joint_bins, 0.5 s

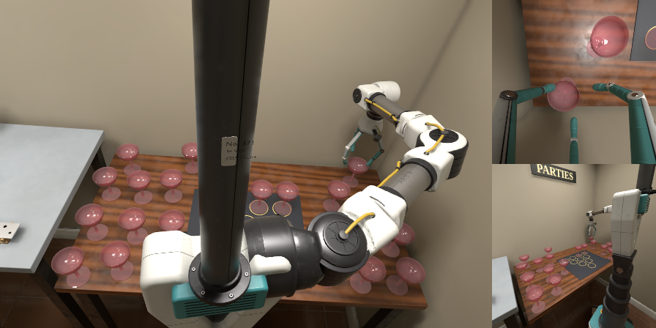R joints 103 64 -114 70 100 -78 -45, 585 -607 907, 0 1 -100, 64 76 0, 88, tips 0 -50 200, 44 25 199, -44 25 199. Torso joints 357. Base. Camera -227 21 1733, 69 -16 -70, -16 -98 7

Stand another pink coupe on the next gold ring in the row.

123 123 131 113 130 128 118 129 128 128 128 128 128 128 128 128 128 128 128 128 128
